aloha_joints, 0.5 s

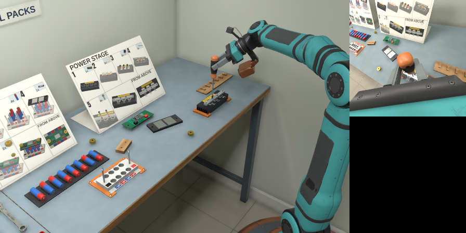R joints -7 -7 108 53 69 91, 614 230 214, 15 77 -62, 98 -18 1, 33. Camera -718 566 850, 83 -10 -55, -13 -99 -1
[-0.114, -0.119, 1.882, 0.919, 1.210, 1.594, 0.30]

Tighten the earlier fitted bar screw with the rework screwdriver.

[-0.132, -0.152, 1.912, 0.899, 1.107, 1.694, 0.21]
